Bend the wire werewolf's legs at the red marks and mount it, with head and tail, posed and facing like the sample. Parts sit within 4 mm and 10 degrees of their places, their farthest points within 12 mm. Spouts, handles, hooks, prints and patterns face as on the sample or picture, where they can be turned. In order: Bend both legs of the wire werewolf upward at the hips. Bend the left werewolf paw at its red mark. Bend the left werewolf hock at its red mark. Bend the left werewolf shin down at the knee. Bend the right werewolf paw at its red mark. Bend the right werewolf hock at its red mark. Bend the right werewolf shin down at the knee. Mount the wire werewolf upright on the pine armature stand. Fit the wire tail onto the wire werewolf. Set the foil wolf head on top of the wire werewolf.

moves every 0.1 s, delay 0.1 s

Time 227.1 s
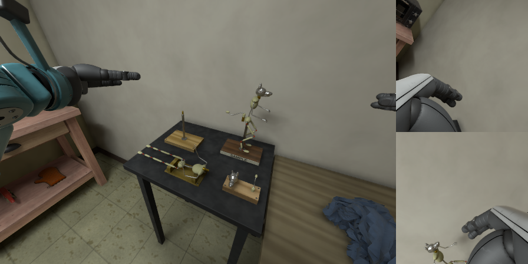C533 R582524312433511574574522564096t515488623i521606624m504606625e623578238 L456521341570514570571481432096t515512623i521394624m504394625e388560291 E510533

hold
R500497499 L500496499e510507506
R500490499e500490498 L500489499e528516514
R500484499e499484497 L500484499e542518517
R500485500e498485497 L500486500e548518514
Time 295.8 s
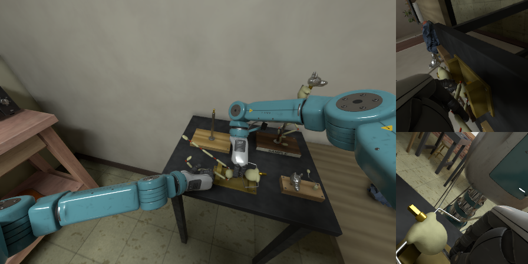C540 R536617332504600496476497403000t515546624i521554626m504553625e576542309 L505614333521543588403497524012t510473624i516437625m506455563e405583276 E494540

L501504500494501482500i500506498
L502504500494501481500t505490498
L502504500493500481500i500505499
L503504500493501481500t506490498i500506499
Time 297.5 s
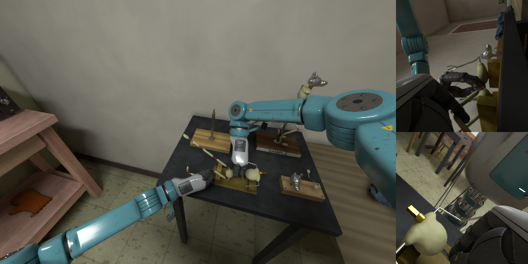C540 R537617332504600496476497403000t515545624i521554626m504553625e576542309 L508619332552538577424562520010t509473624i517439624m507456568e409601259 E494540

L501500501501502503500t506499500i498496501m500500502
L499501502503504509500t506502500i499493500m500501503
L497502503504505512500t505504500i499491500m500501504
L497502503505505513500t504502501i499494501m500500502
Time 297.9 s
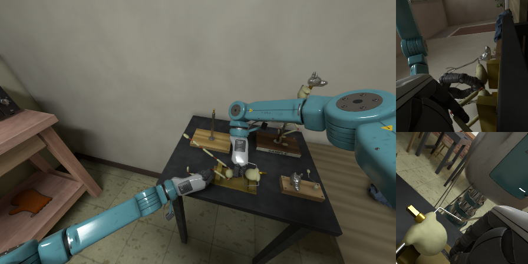C540 R537617332504600496476497403000t515545624i521554626m504553625e576542309 L508619332552538576423558524011t511473624i516438625m507457571e408599261 E494540

L498501502506505513500t503505501i499492501m500499502
L498501502507505512500t501503500i499493501
L499501501507506512500t500502500
L499501500507506512500i500495500
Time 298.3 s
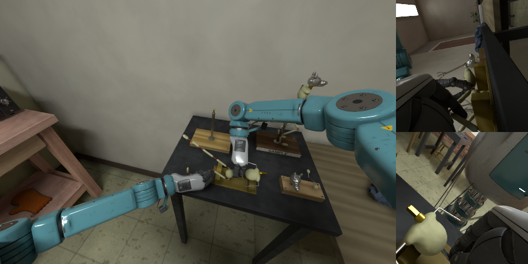C540 R536617332504600496476497403000t515545624i521554626m504553625e576542309 L507619333551541576416543533018t515477625i515431625m507457573e404590269 E494540

L497498493505504508500
L494495486502502504500t500496500i500503500
L490489486500498500500t500494500i500505500
L486483492500494496500t500494500i500506500
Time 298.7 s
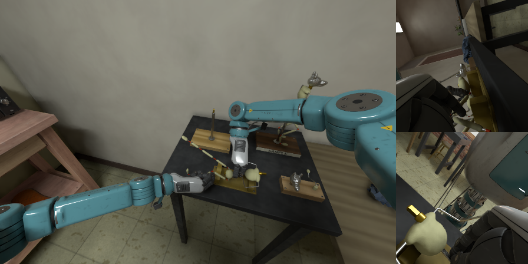C540 R536617332504600496477497403000t515546624i521554626m504553625e576542309 L506618330551541576414528543021t515477625i515426626m507456574e400583272 E494540

L484476501500490492500t500496500i500506500
L482470510500487490500t500498499i500503499
L481468516500486489500t500494498i501507498m500500499
L481468519500485488500t500500499i500502500m499500500
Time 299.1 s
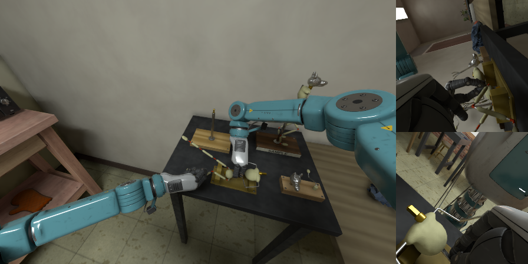C540 R536617332504600496476497403000t515546624i521554626m504553625e576542309 L499608330544536582412536531012t515471624i515433625m507456574e395588263 E494540

L482469521500485488500t500497500i500504500m500500499
L484471522500486489500t501495499i501506499m500500497
L487477519500488491500t501492498i501509497
L491484515500491493500t499503501i499497501m500500502
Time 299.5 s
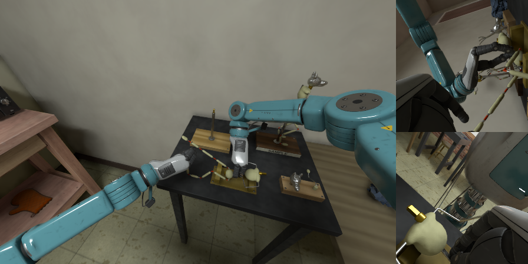C540 R536617332504600496476497403000t515546624i521554626m504553625e576542309 L490595338531531590415551512005t516467623i516438625m506456572e397596255 E494540

L496491509500495496500t499506502i499494502m500500502
Lm500500502
L500500501m500500501
hold
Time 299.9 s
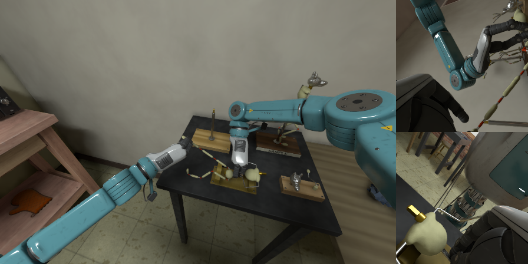C540 R536617332504600496476497403000t515546624i521554626m504553625e576542309 L488590342525529592418556505008t515470624i515436625m507456573e401599254 E494540

L500501501501499500500
L500501505503498499500
L499502510504498499500
L499502515503499500500
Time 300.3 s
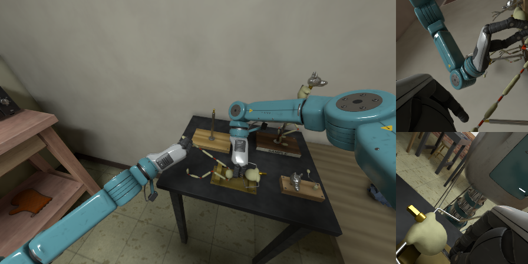C540 R536617332504600496476497403000t515546624i521554626m504553625e576542309 L487590343525528593418557505009t515470625i515436625m507456574e402601253 E494540

L499501516502500502500
L501500510502502507500
L501501504502503512500t500497500i500503500
L500501501503503513500t500496499i500503499
